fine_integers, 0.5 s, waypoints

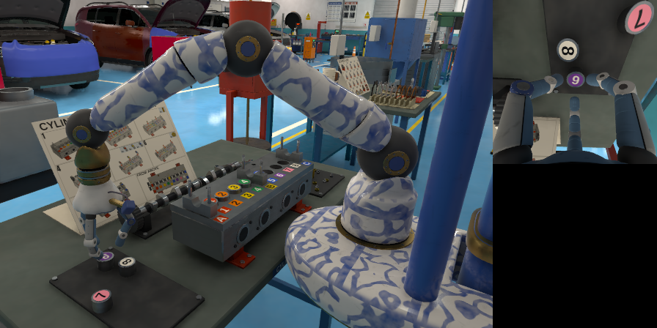R 517 341 64, 0 0 -100, 46 89 0, 42, tips 0 -29 146, 25 14 147, -26 14 147. Base. Camera -86 712 507, 52 -77 -37, -82 -57 2
51722,34144,6439,7417,30503,-18,4219,0,-2915,14622,2499,1446,14654,-2556,1425,14692,0,0,0

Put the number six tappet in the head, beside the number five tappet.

51756,34186,3775,7417,30503,-18,3276,0,-2114,14622,2099,1246,14654,-2056,1225,14692,-2,3,2
